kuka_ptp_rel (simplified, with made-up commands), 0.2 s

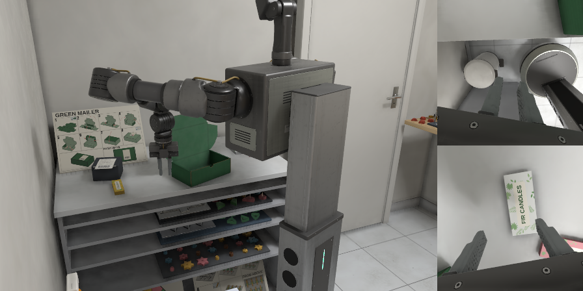R joints 94 34 -123 88 -54 -9 -20, 608 -321 87, 25 -6 -97, -27 -96 -1, 77. L joints 98 35 -118 126 -67 -8 -37, 415 242 124, 1 0 -100, -57 -82 0, 24. Torso joints 835. Base. Camera -750 969 728, 71 -62 -34, -66 -75 -1

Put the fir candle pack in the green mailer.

R: PTP_REL {A1 -1.11, A2 -1.32, A3 -0.09, A4 -8.70, A5 -0.40, A6 5.33, A7 -2.70}
L: PTP_REL {A1 0.11, A2 0.09, A3 -0.02, A4 0.16, A5 -0.11, A6 0.19, A7 -0.30}
